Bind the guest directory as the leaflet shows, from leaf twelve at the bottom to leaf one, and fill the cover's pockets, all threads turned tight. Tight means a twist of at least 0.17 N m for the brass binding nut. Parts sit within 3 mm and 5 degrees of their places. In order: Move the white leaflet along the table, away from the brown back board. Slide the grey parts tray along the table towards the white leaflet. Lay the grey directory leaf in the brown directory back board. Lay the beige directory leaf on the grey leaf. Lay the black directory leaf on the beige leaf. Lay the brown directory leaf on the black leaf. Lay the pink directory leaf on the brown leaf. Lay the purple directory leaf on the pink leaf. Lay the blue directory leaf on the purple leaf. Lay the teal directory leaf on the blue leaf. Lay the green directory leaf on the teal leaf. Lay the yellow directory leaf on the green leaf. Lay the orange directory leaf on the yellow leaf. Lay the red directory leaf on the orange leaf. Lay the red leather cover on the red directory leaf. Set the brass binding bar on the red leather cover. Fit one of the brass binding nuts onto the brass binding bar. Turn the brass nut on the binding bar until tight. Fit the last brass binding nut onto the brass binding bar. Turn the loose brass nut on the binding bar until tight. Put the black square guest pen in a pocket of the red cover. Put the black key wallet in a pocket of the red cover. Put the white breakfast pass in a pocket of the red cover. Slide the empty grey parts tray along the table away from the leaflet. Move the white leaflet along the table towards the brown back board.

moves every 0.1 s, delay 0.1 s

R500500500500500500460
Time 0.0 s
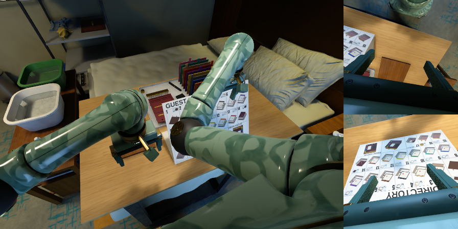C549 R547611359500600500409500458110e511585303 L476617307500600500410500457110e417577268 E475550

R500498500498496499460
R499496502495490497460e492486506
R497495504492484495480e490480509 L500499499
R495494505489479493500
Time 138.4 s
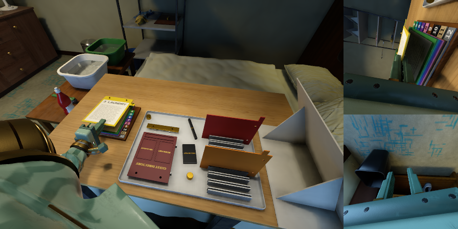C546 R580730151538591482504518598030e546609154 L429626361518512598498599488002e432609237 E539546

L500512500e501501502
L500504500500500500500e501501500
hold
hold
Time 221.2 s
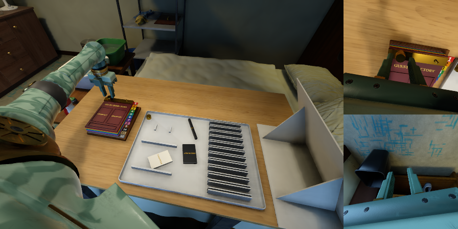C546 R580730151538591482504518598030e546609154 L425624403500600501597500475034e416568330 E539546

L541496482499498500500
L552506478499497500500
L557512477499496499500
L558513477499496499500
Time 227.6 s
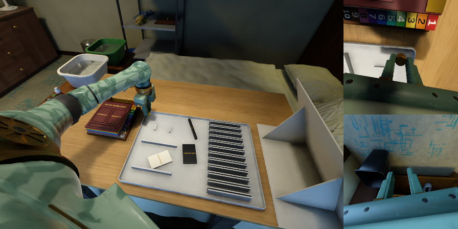C546 R580730151538591482504518598030e545609154 L471634385502600501527499596023e424578329 E539546

L488491506499455500500
L488493506500454500500
L487494507500454500500e495496500
L487494507500454500500
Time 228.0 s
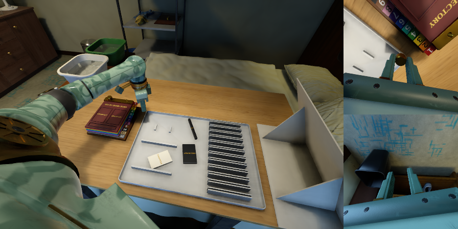C546 R580730151538591482504518598030e545609154 L466631387501600501462500593023e421575330 E539546

L487494507500454500500
L488493507500454500500
L488493506500454500500
L487493506500454500500
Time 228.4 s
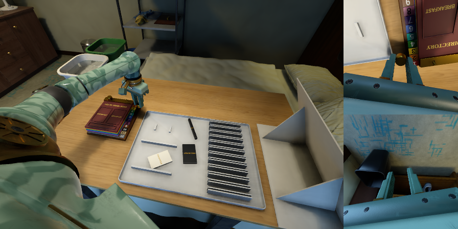C546 R580730151538591482504518598030e545609153 L460628391501600501408500540023e419571330 E539546

L487494507500454500500
L487494507500454500500
L487493507500454500500
L487493506500454500500
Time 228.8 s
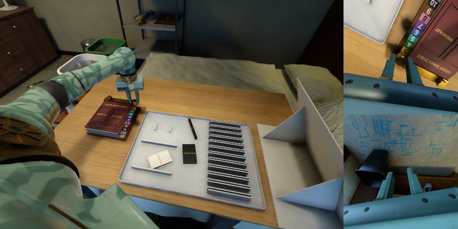C546 R580730151538591482504518598030e545609153 L455625394500600501404501473023e417568331 E539546

L487493506500454500500
L487493507501454500500
L487494507501454500500
L488494506500455500500
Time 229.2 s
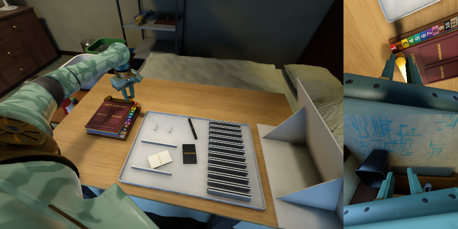C546 R580730151538591482504518598030e545609153 L449623397500600501442501418023e416565331 E539546

L489495506500461500500
L491498505500469500500
L494500503501477500500
L496503502501484500500
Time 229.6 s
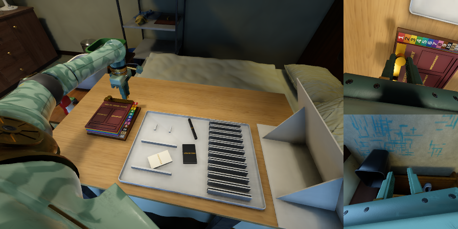C546 R580730151538591482504518598030e545609153 L446622399500600501484501401023e416564332 E539546

L497505501500492500500
L499506500
L500504500
hold
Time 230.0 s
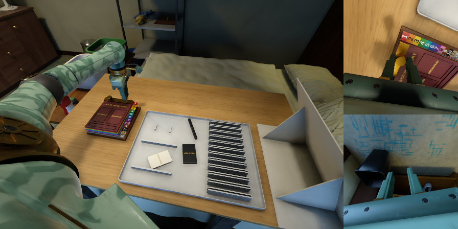C546 R580730151538591482504518598030e545609153 L445624399500600501494501400023e416565332 E539546

hold
hold
hold
L500501499
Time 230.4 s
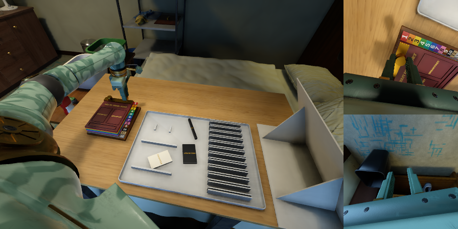C546 R580730151538591482504518598030e545609153 L445624399500600501494501400023e417565332 E539546

L501503499499500499500
L501506499
L500507500
L500507500
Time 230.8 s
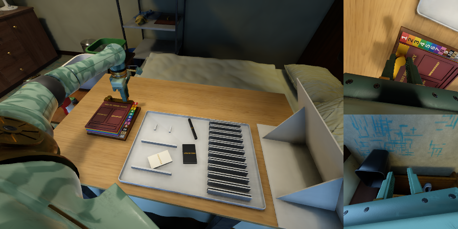C546 R580730151538591482504518598030e545609153 L445626399501600500494500400023e417565332 E539546

L500507499
L500504499
hold
L500502499500500500500
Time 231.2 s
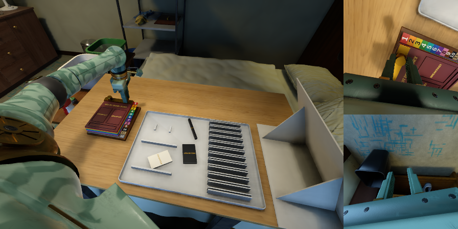C546 R580730151538591482504518598030e545609154 L445628399501600500494500400023e418566332 E539546

hold
L500502499500502500500
L499502499500515500500
L499502499500530500500
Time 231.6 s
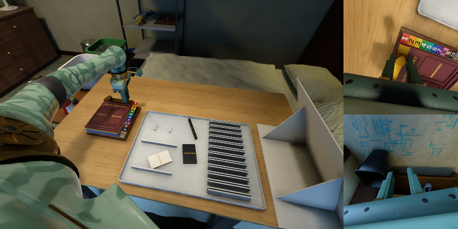C546 R580730151538591482504518598030e545609154 L445628399501600500491500400023e417566332 E539546

L499502499500544500500
L499502500500552500500
L499502500500556500500
L499502500500557501500
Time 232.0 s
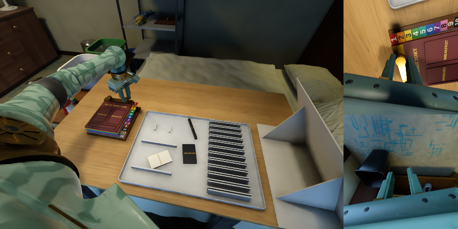C546 R580730151538591482504517598030e545609154 L445628399501600500432501427023e418567332 E539546

L499502500500557501500
L500502501499557500500
L500502501499557500500
L500502501500557500500
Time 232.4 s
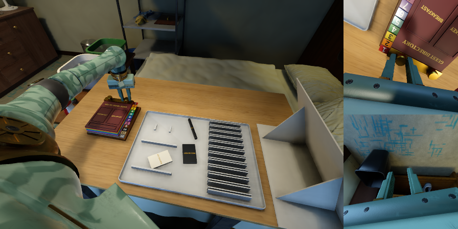C546 R580730152538591482504517598030e545609154 L445628399501600500400501501023e418568332 E539546

L500502501501557500500
L500502501500557500500
L500502501500557500500
L501502501500557500500
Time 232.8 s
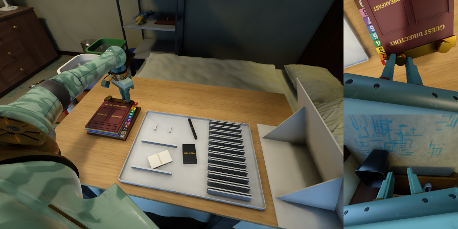C546 R580730151538591482504517598030e545609154 L445628399500600500442500581023e419569332 E539546

L501502501500557500500
L501502501500557500500
L501502501500558500500
L502502500500558500500
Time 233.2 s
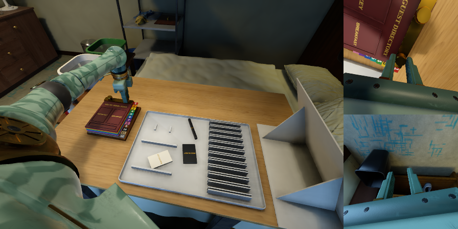C546 R580730151538591482504517598030e545609154 L445628399500600500511500599023e419570332 E539546

L502502500500557499500
L502502500500557499500
L502502500500557499500
L502501499500557500500
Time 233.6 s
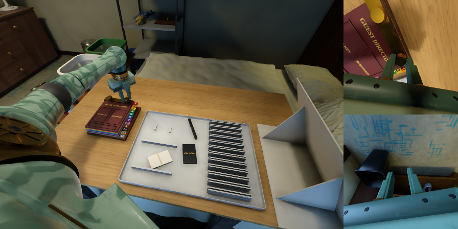C546 R580730151538591482504517598030e546609154 L445628399500600501581500558023e419570331 E539546

L501501499500557500500
L501501499500557499500
L501501499499557499500
L501501499499555500500
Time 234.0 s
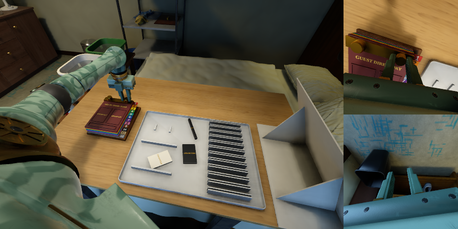C546 R580730151538591482504518598030e545609154 L445628399500600501598500479023e419571331 E539546

L501501499500545500500
L501501499500532500510
L501501499499517500500
hold
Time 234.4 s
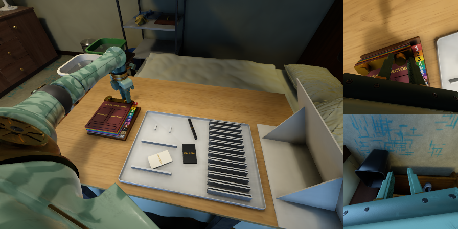C546 R580730151538591482504518598030e545609153 L445629399501600501571500429033e419572331 E539546

hold
hold
hold
L499500500501484500500
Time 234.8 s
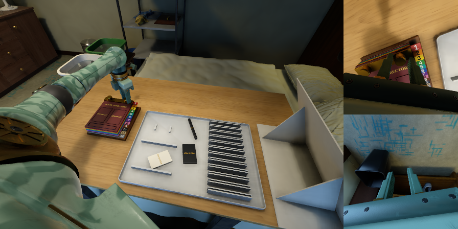C546 R580730151538591482504518598030e545609153 L445629399500600500569500428033e420572331 E539546

L499500501500467500500
L499499500500453500500
L500499500500444500500
L500500500500440500500e501502500
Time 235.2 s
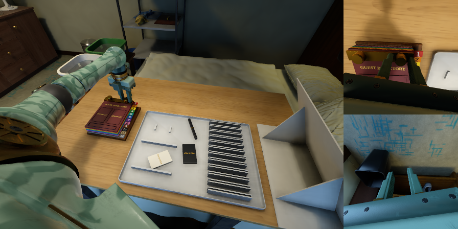C546 R580730151538591482504518598030e545609153 L445629399500600500596500473033e420571331 E539546

L500500500500440500500
L500500499500440500500
L500499500500439500500
L500500500500439500500
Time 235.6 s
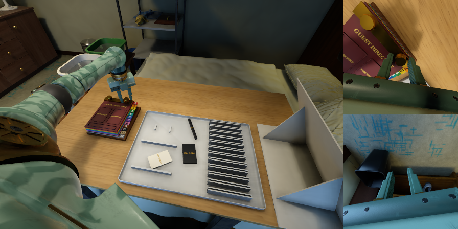C546 R580730151538591482504518598030e545609153 L445629399501600500575499567033e419571331 E539546

L500499500500440500500
L500499499500440500500
L500499499500440500500
L499500500500440500500
